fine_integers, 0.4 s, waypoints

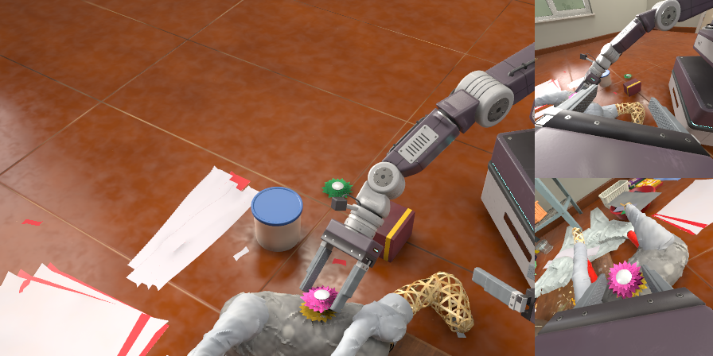R 704 136 184, 62 53 -57, 53 -83 -20, 76. L 411 270 342, 26 -89 -38, -94 -14 -31, 110. Camera 905 930 1287, -10 -72 -69, -98 17 -4
70413,13638,18382,-23965,-5739,-11401,7554,41120,27018,34194,15463,-16528,13452,11000

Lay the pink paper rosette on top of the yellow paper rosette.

70624,13663,17339,-23954,-5722,-11436,7379,41108,27037,34241,15461,-16540,13458,11000
